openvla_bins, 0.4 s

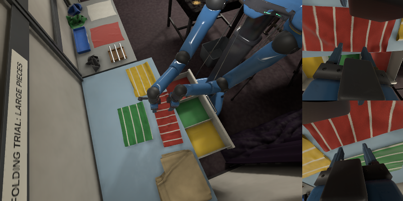R 21 48 1034, 4 40 91, 10 91 -41, 60. L 135 36 1038, -17 42 89, -9 -91 41, 60. Base. Camera 1826, -4 -41 -91

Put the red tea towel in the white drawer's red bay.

128 128 128 128 128 128 162 128 128 128 128 128 128 163 138 112 155
